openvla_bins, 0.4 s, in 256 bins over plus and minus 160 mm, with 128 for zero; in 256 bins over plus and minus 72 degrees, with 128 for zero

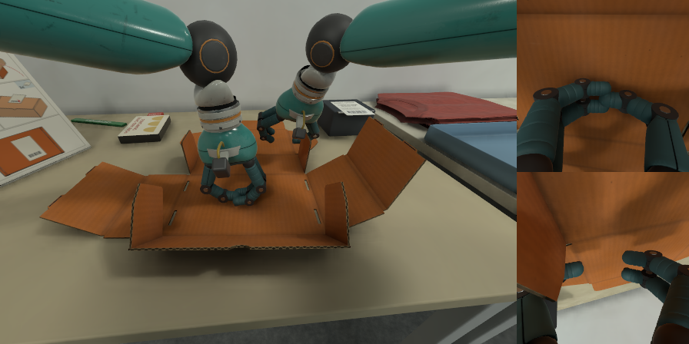R 58 -77 500, -20 44 87, -98 -16 -14, 43, tips 0 -31 130, 12 30 131, -12 29 131. L -35 55 378, 12 84 53, -99 9 8, 0, tips 0 5 124, 12 1 127, -12 0 126. Base. Head 0 35. Camera 259, 0 -82 -57

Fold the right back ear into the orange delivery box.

129 124 104 124 124 133 89 128 128 128 128 128 128 128 128 128 128 128 128 128 128 128 0 128 128 128 128 128 128 128 128 128 128 128 128 128 128
